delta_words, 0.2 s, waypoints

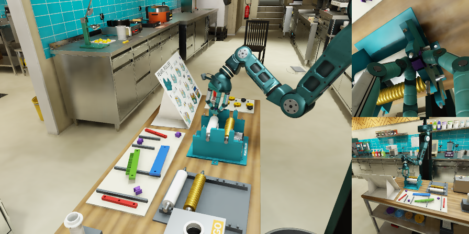R 151 470 942, -15 99 -3, 96 16 23, 10, tips 0 -5 153, 24 14 152, -6 4 153. Base. Camera 603, -1 47 88, 100 3 0

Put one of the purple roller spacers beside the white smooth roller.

R right 1 down 6 close 3t500516490i483490492m521487485 B500500500
